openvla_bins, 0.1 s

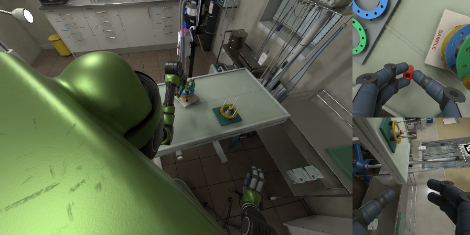R 341 251 571, 46 -63 62, 8 -67 -74, 49, tips 0 -34 145, 12 33 146, -12 33 146. L 19 -161 872, -7 59 80, 68 -56 47, 3, tips 0 9 145, 12 -13 147, -12 -8 146. Base. Head 52 57. Camera 812, 0 -55 -84

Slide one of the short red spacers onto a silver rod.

128 128 128 128 128 128 100 128 128 128 128 128 128 128 128 128 147 127 125 128 135 139 0 128 128 128 128 128 128 128 128 128 128 128 128 128 128
